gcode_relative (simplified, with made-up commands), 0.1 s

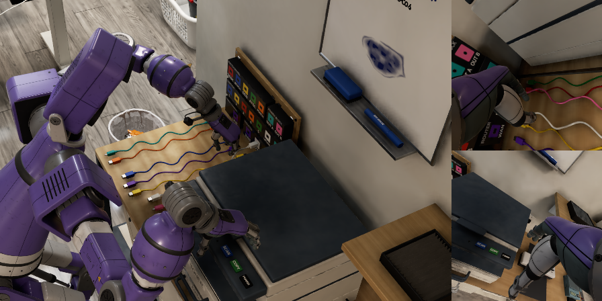R 340 -482 459, 0 0 -100, 100 0 0, 96, tips 15 -12 123, 21 106 124, 4 106 125, -13 107 122. L 587 88 131, 2 14 -99, -70 71 9, 15, tips 15 -26 125, 15 -68 126, 6 -44 74, -10 -40 66. Base. Camera -61 -1308 1675, 30 64 -71, 92 -38 4

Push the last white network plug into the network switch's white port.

T2 G91 G1 X-8.2 Y3.6 Z1.5 A0.2 B3.9 C5.4 S14.8
